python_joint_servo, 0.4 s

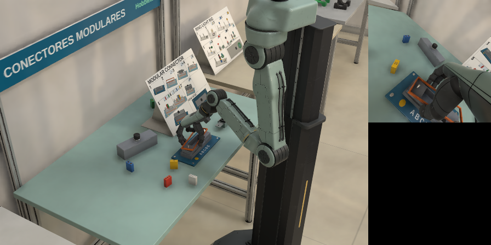R joints 86 -19 132 16 -85 -26, 173 -306 58, -3 9 -100, 54 -84 -9, 60, tips 19 17 149, 31 97 150, 8 96 150, -13 49 80. Torso joints 732. Base. Camera 1215 1142 1335, -47 -69 -55, -82 57 -1
arm.servo_j([1.501, -0.323, 2.296, 0.278, -1.487, -0.451])
arm.gripper.move(0.060)
arm.move_thumb(0.019, 0.017, 0.149)
arm.move_index(0.031, 0.097, 0.150)
arm.move_middle(0.008, 0.096, 0.150)
arm.move_ring(-0.013, 0.049, 0.080)
torso.move(0.732)
base.move(0.000, 0.000, 0.000)

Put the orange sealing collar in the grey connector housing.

arm.gripper.move(0.052)
arm.move_thumb(0.019, 0.018, 0.149)
arm.move_index(0.031, 0.088, 0.150)
arm.move_middle(0.007, 0.093, 0.150)
